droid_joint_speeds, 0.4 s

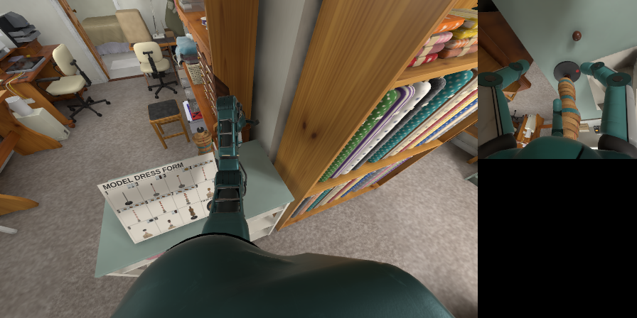R joints 22 49 79 -16 -90 -146, 618 -228 995, 13 9 -99, -53 84 1, 92, tips 0 -59 153, 44 25 153, -46 27 153. Torso joints 655. Base. Head -24 52. Camera 99 -31 1543, 56 -25 -79, -41 -91 0

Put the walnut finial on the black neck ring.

[0.06, -0.56, 0.20, 0.20, 0.43, -0.67, 0.60, 0.000, 0.028, 0.000, -0.033, -0.018, 0.000, 0.034, -0.019, 0.000, 0.000, 0.000, 0.000, 0.000, 0.00, 0.00]
